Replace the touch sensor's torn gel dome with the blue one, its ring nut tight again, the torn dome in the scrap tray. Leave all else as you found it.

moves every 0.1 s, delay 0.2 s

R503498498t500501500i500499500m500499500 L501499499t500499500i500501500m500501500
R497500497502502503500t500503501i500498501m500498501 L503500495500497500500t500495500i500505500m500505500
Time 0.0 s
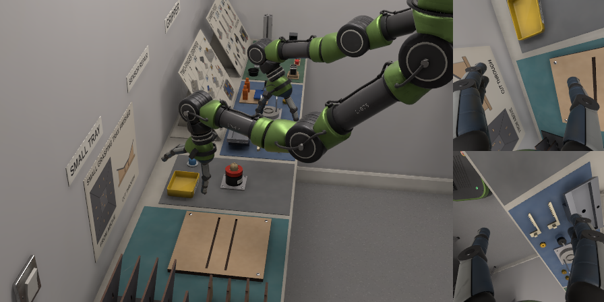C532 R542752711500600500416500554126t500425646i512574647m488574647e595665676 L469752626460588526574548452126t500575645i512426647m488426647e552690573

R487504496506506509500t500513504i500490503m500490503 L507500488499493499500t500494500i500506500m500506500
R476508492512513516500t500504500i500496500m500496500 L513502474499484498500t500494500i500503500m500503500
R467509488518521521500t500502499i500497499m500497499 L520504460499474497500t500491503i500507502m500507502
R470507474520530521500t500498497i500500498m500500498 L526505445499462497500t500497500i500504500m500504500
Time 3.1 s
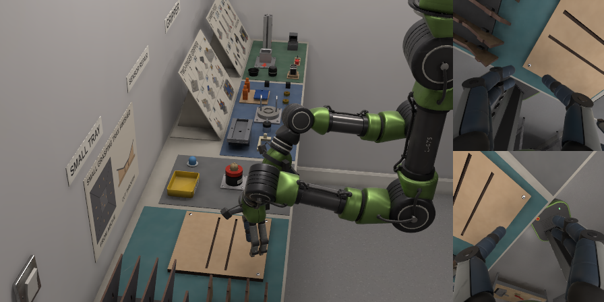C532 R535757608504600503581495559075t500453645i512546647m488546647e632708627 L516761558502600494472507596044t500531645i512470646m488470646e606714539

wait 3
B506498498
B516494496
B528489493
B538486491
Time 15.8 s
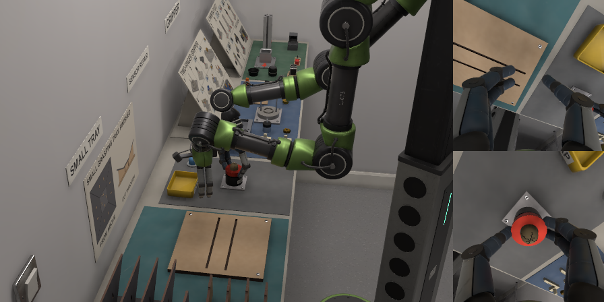C532 R504776669495600503420494560047t500467644i512531646m488532646e574690678 L482761620501600493482507598044t500531645i512470646m488470646e569714593

R500498503501417499500t500530491i500480495m500479495
R499498502501416499500
R499499502501416500500
R499499502501416500500
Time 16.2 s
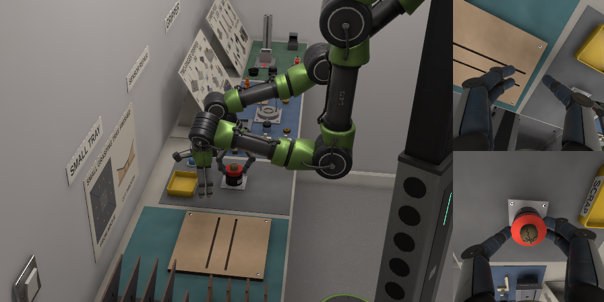C532 R505776669495600498403494476047t500467644i512531646m488532646e570687673 L482761620501600493482507598044t500531645i512470646m488470646e569714593

R499499502502416501500
R498499502502416501500
R498499501501416502500
R498498501501416502500t500528491i500480495
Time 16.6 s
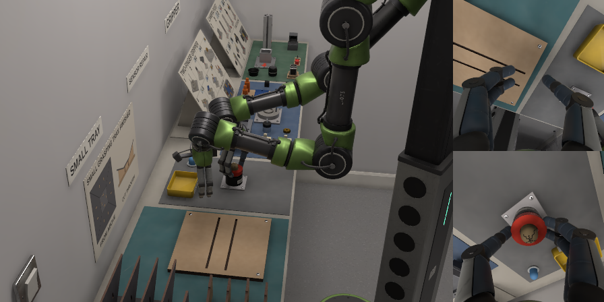C532 R505776669499600494457494410047t500467644i512531646m488532646e581696670 L482761621501600493482507598044t500531645i512470646m488470646e569714593

R498499500501416502500
R498499500501417502500
R499499499500418502500
R499499499500424502500t500514497i500490498m500489498
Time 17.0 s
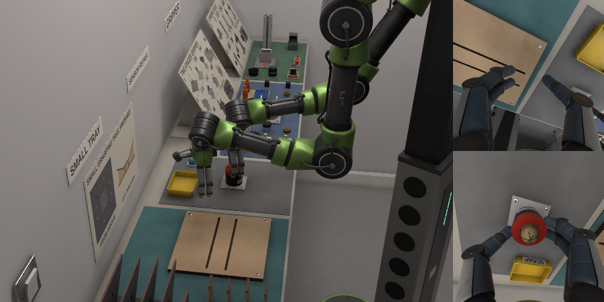C532 R505776669504600495543493410047t500468644i512531646m488532646e595704672 L482761621501600493482507598044t500531645i512470646m488470646e569714593

R499499499500433503500t500499500i500499500m500499500
R499498499500449503500t500498500i500501500m500501500
R499499499500469503500t500497500i500502500m500502500
Rt500497500i500503500m500503500
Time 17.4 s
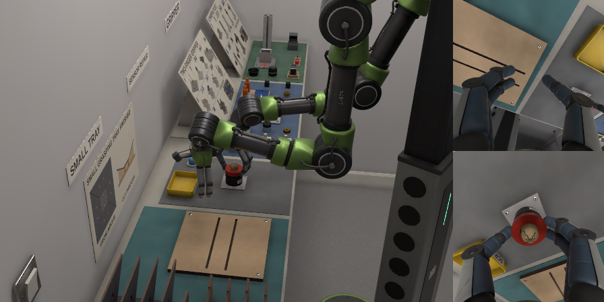C532 R504776669506600499594494468049t500466644i512532647m488533647e603708675 L482761621501600493482507598044t500531645i512470646m488470646e569714593

Rt500493501i500508500m500508500
Ri500508500m500508500
Rm500506500
Ri500502500m500502500
